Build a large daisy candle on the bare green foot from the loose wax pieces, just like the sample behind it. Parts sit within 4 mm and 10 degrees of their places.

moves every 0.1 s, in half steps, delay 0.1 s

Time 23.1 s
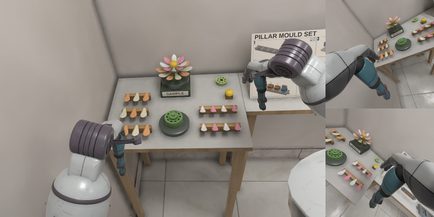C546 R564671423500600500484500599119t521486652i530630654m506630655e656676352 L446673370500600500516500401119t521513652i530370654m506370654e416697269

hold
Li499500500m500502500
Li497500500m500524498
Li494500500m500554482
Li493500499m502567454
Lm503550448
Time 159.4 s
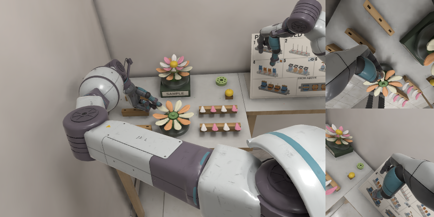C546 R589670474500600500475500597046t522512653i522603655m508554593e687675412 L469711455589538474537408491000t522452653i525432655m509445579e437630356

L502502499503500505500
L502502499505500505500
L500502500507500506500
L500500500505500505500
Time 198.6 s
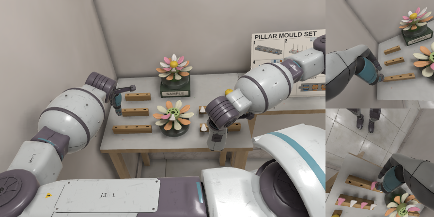C546 R530716416503562579478577440006t521540653i523577655m509555593e630646436 L432689435500600500525500403006t521460653i524424655m508445593e419612298

R500516518
R501510513
R502504509t500501500i500497500
R501502504t500504500i501494500
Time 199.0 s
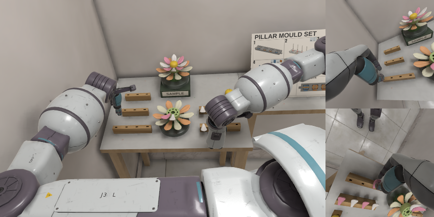C546 R530719419503562579478577440006t521540653i523577655m509555593e631646436 L432689435500600500525500403006t521460653i524424655m508445593e419612298

hold
Rt500504500i501494500
Rt500504500i501494500
Rt500504500i501494500
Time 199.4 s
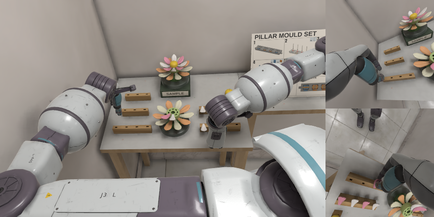C546 R531719420503562579478577440000t522543653i524571655m509555593e631646436 L432689435500600500525500403006t521460653i524424655m508445593e419612298

Rt500504500
Rt500502499i500496498
Rt500506498i501492497m500500498
Rt501510496i502488495m500499496
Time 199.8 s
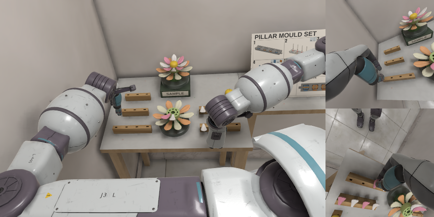C546 R531719419503562579478577440000t522545654i525567656m509555593e631646436 L432689435500600500525500403006t521460653i524424655m508445593e419612298

Rt501512496
R500498500i502488496m500500496
R500494500m500500496
R500488500m500500496
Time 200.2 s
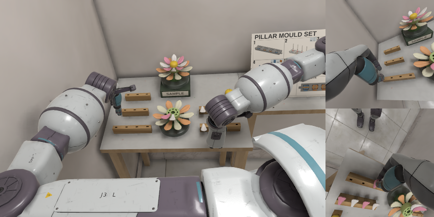C546 R531719420503562579478577440000t521546653i525566655m509554588e631646436 L432689435500600500525500403006t521460653i524424655m508445593e419612298

R498480500m500500496
R494464501500496500500
R486450505500490500500m500500496
R473436510498478500500e491450512
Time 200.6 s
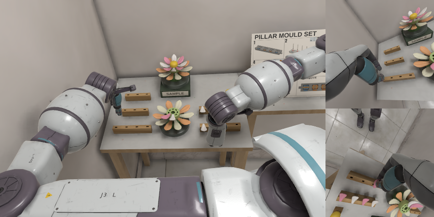C546 R530715420502562579479577440000t521546653i525566655m509554584e631644437 L432689435500600500525500403006t521460653i524424655m508445593e419612298

R457428514498468500500i502489496m500500496
R441436521498456500500
R428456526496448499500m500501498
R418478531496440499500
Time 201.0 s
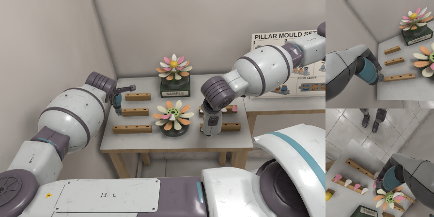C546 R521701422484563576493576436000t521546653i525566655m509554580e629633439 L432689435500600500525500403006t521460653i524424655m508445593e419612298

R416496533496436499500
R429508528498446500500
R447514522498460500500
R470514511500476500500
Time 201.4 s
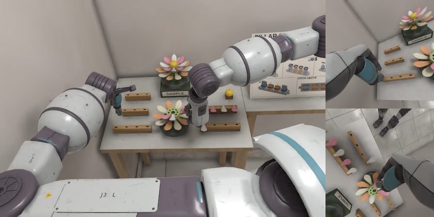C546 R502699428455565561522574437000t521546653i525566655m509555579e623629439 L432689435500600500525500403006t521460653i524424655m508445593e419612298

R487512503500490502500
Rt502512496m500501500
hold
R502500500
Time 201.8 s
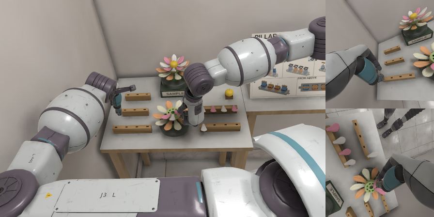C546 R498701429449566555529574439000t521546653i525566655m509555579e621631438 L432689435500600500525500403006t521460653i524424655m508445593e419612298

hold
hold
hold
hold
R501504502500496500500
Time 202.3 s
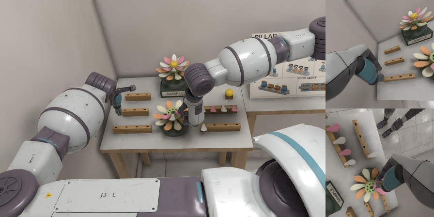C546 R498701429449565556528574439000t522546653i525566655m509556579e621631439 L432689435500600500525500403006t521460653i524424655m508445593e419612298

R503510503500494498500
R505512503499494498500
R503510503
R501506502
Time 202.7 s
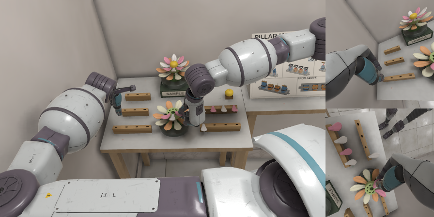C546 R499703430447566553532573440000t522546653i525566655m509556579e622631439 L432689435500600500525500403006t521460653i524424655m508445593e419612298

R500506500
hold
R500502500t503511497i501489496
R500502502498500500500
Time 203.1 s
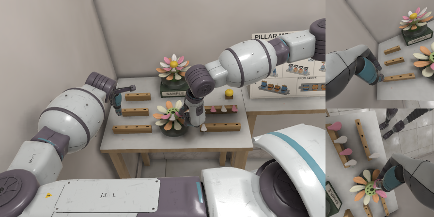C546 R499704430447566553532573440000t522546653i525566655m509556579e622632438 L432689435500600500525500403006t521460653i524424655m508445593e419612298

R499502504497500497500
R498502501495500495500
R498502501493500494500
hold
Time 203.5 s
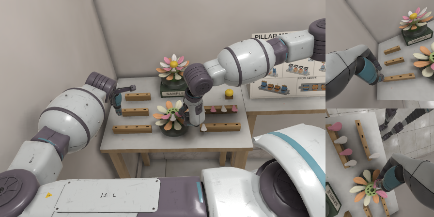C546 R498705430449570551534570437000t522546653i525566655m509556579e621632438 L432689435500600500525500403006t521460653i524424655m508445593e419612298

R500500500499500498500
hold
hold
hold
R500502500498500500500
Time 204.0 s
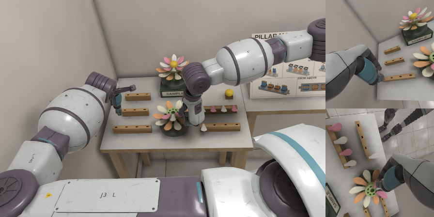C546 R498705430450571550535569437000t522546653i525566655m509556579e620632438 L432689435500600500525500403006t521460653i524424655m508445593e419612298

R500502500497500497500
R500502500495500495500
R500502500495500495500
R500504502497500497500
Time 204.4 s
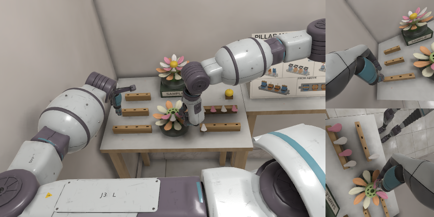C546 R498705430451573549536567435000t522546653i525566655m509556579e619632438 L432689435500600500525500403006t521460653i524424655m508445593e419612298

R500504500497502497500
R497502497499508498500
R493500494500514500500e486494499
R484500488502528500500
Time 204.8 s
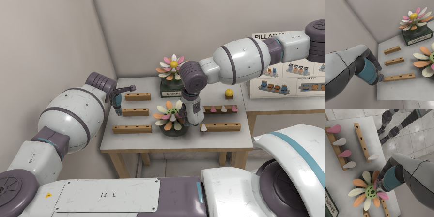C546 R498706430454575548536565433000t522546653i525566655m509556579e618633438 L432689435500600500525500403006t521460653i524424655m508445593e419612298

R477500484501540502500
R473502483501548502500
R470500487504552501500
R468500488504554501500
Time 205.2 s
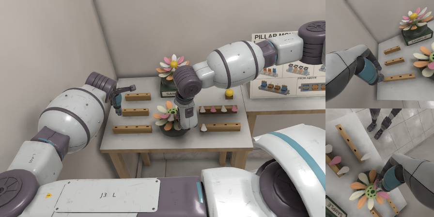C546 R494706428471573562512567426000t522546653i525566655m509556579e608633435 L432689435500600500525500403006t521460653i524424655m508445593e419612298

R466502489504554501500
R468502494504550501500e450530475
R472500497506544501500e457538473
R480502499504534501500
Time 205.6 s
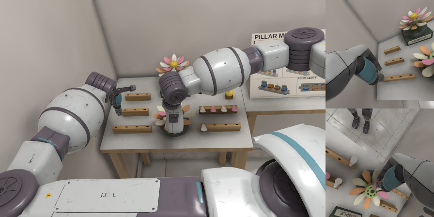C546 R489706426494571570486569429000t522546653i525566655m509556579e599636431 L432689435500600500525500403006t521460653i524424655m508445593e419612298

R485500501502522500500t502509497i501492497
Rt501503499i501497499
R500500500502502500500t500499500i500501500
hold
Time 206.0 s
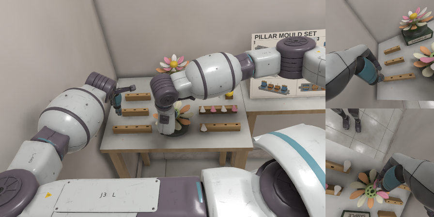C546 R486706426507570571474570433000t522546653i525567655m509556579e594640428 L432689435500600500525500403006t521460653i524424655m508445593e419612298

R500500500t500499500
Rt500499500i500501500
Rt500497500i499503500
Rt500493500i498511500m500499504
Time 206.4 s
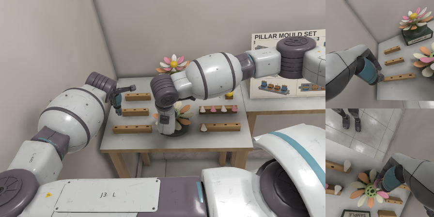C546 R486706426507570571474570434000t521544653i525568655m509556579e594640428 L432689435500600500525500403006t521460653i524424655m508445593e419612298

Ri499509499m500498508
Rt500497500i499506500m500496507
Rt500501500i500501500m500500507
R499496496m500501505
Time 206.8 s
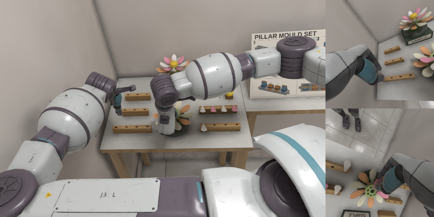C546 R486706426507570571474570434007t521538653i524577655m509554585e594640428 L432689435500600500525500403006t521460653i524424655m508445593e419612298

R500490490m500502505
R500482482
R504478474m500500502
R520480470502498500500m500500502
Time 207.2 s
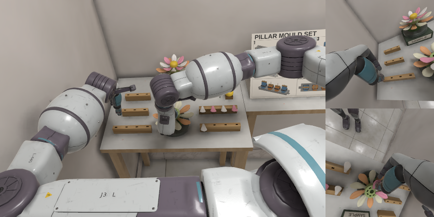C546 R486704424506570571474570434006t521539653i524577655m509555591e594639428 L432689435500600500525500403006t521460653i524424655m508445593e419612298

R543486469504498499500
R571498470507496498500
R590508470509496498500
R597516472509496498500
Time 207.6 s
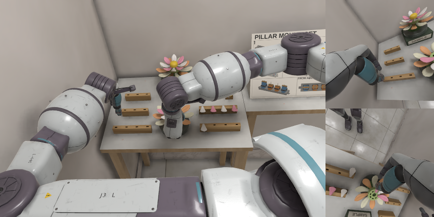C546 R495701417505568574475572435006t521539653i524577655m509555593e600638431 L432689434500600500525500403006t521460653i524424655m508445593e419612298

R595520474509496498500e567502521
R579528480507498498500
R556534491504498499500
R531540501502500499500
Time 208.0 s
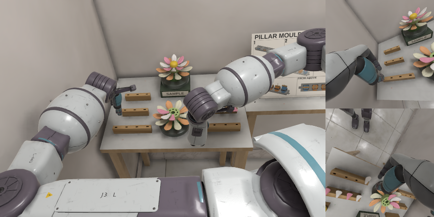C546 R514705412503562578477576440006t521539653i524577655m509555593e614639435 L433689435500600500525500403006t521460653i524424655m508445593e419612298

R515542508
R504534509
R501522506
R500510502
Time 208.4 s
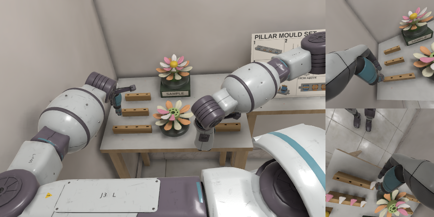C546 R519714414503561579478577441006t521539653i524577655m509555593e618644435 L432689435500600500525500403006t521460653i524424655m508445593e419612298

hold
R500500500
hold
hold
R499504506
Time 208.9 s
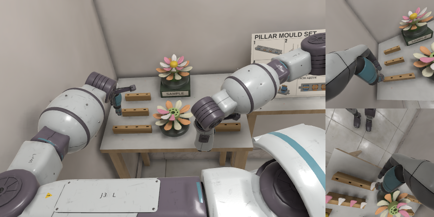C546 R519714414503562579478577440006t521539653i524577655m509555593e618644435 L432689435500600500525500403006t521460653i524424655m508445593e419612298

R500508510
R500514516
R501516523
R501516523
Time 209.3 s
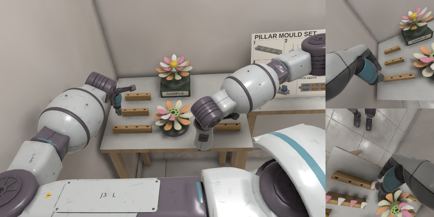C546 R519717416503562579478577440006t521539653i524577655m509555593e619644435 L432689435500600500525500403006t521460653i524424655m508445593e419612298

R502514519
R501510513
R500506508t500501500i500498500
Rt500504500i501495500
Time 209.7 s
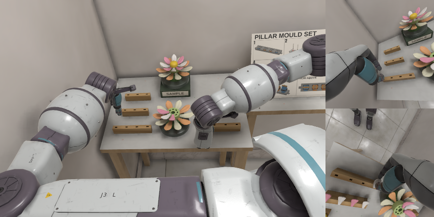C546 R519719420503562579478577440006t521540653i524576655m509555593e620645435 L432689435500600500525500403006t521460653i524424655m508445593e419612298

Rt500504500
Rt500504500i501495500
Rt500504500i500495500
Rt500504500i500495500
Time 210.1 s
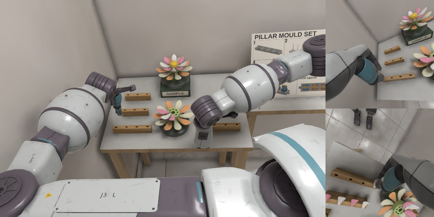C546 R519719420503562579478577440000t522544653i525571655m509555593e620645435 L432689435500600500525500403006t521460653i524424655m508445593e419612298

Rt500504500i501495500
Rt499500500i500498500
Rt500504499i501495498m500500499
Rt501508497i501491496m500499496
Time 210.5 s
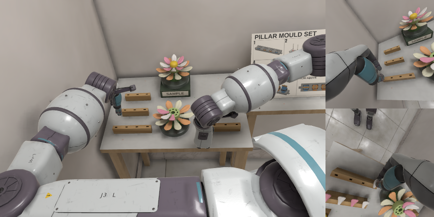C546 R519719420503562579478577440000t521545653i525568655m509555593e620645435 L432689435500600500525500403006t521460653i524424655m508445593e419612298

Rt502512496i502489496
R500498500m500500496
R500494498i502489496m500500496
R500484500m500500496
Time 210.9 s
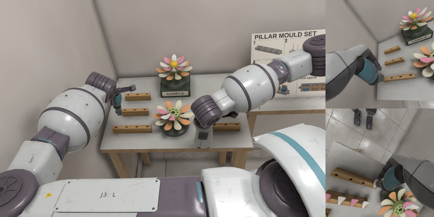C546 R519719420503562579478577440000t522547653i525567655m509554589e620645435 L432689435500600500525500403006t521460653i524424655m508445593e419612298

R500472500500498500500m500500496
R493452502500492500500m500500496
R484434508500482500500
R471424516498466500500m500500496e501440515
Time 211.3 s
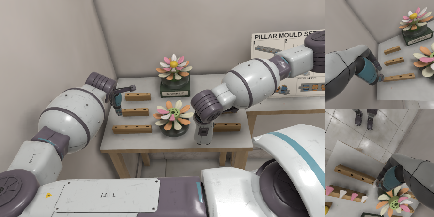C546 R517709421497562579482577439000t522547653i525567655m509554583e621639437 L432689435500600500525500403006t521460653i524424655m508445593e419612298

R460428521496450499500
R450450529496436499500
R444476534496430499500m500501498
R447498532497436497500
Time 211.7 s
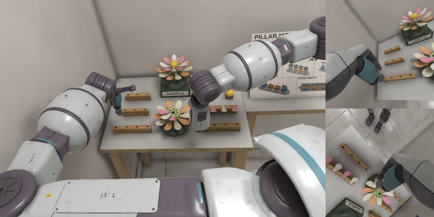C546 R507698425469564571507576435000t522547653i525567655m509554580e621630439 L432689434500600500525500403006t521460653i524424655m508445593e419612298

R456512526497448497500
R471516516498466500500
R488512507500484502500
R498506501
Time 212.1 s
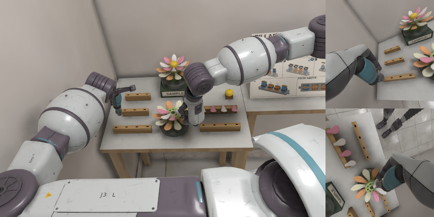C546 R498701429449566556529574439000t522547653i525567655m509555579e621629439 L432690435500600500525500403006t521460653i524424655m508445593e419612298

R502502500500498500500
hold
R500500500
hold
hold
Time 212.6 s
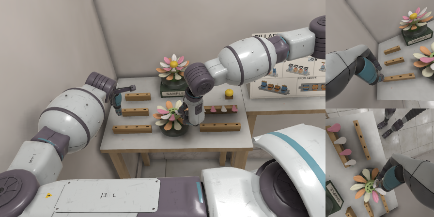C546 R498701430448566555529574439000t522547653i525567655m509555579e621630439 L432689435500600500525500403006t521460653i524424655m508445593e419612298

hold
R500504500
R500510500500498500500
R502512500
R502508500
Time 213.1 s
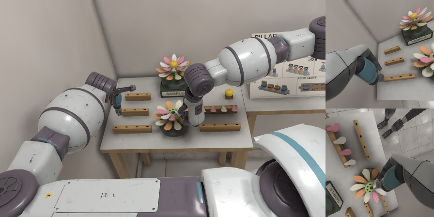C546 R498702429448566555530574440000t522547653i525567655m509555579e621631439 L432689435500600500525500403006t521460653i524424655m508445593e419612298

R500506500
hold
R500502500
R500502502
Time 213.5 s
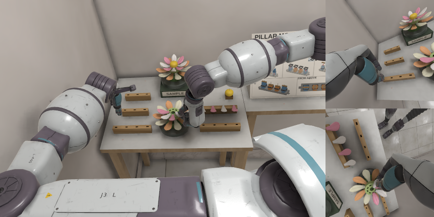C546 R498704429448566555530574440000t522547653i525567655m509555579e621631438 L432689435500600500525500403006t521460653i524424655m508445593e419612298

R498504501496500499500
R498502501495500497500
R498502501495500495500
R498500501493500494500
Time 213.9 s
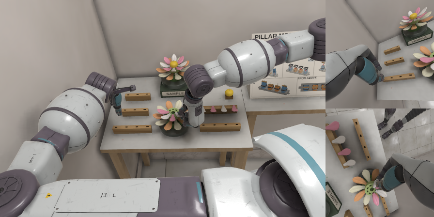C546 R498704430449568553531572438000t522547653i525567655m509555579e620632438 L432689435500600500525500403006t521460653i524424655m508445593e419612298

R500500500
Rt503511497m500501500
hold
hold
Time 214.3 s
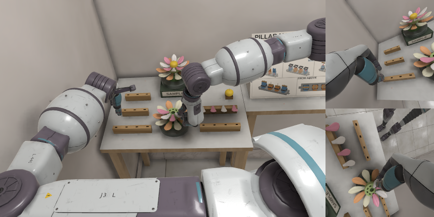C546 R498704430450570551533570436000t522547653i525567655m509555579e620632438 L432689435500600500525500403006t521460653i524424655m508445593e419612298

hold
hold
R500502500499500498500
R500502500497500497500
R500502500495500495500
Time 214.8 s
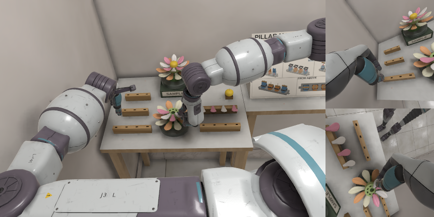C546 R498705430451571551533569436000t522547653i525567655m509556579e619632438 L432689435500600500525500403006t521460653i524424655m508445593e419612298

R500504500493500494500
R500502502493500494500
R500502500
R497500497499506498500
